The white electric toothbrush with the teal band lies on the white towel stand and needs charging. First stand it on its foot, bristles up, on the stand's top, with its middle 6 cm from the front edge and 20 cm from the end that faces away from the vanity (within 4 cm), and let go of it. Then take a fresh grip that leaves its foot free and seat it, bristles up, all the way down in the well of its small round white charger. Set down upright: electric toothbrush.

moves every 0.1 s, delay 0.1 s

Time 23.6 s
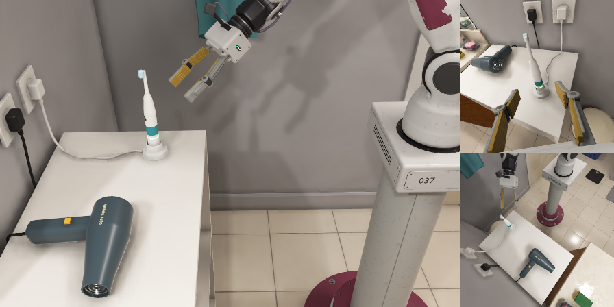C537 R472627492430558459449500586075

hold
hold
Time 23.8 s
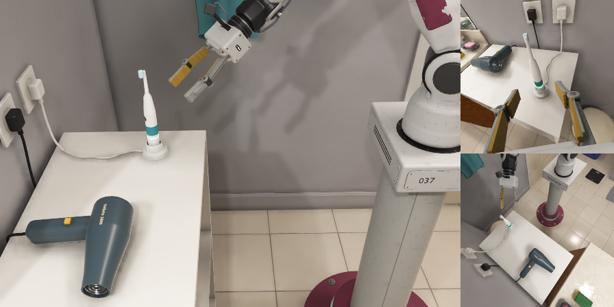C537 R472627492430558459449500586075

done
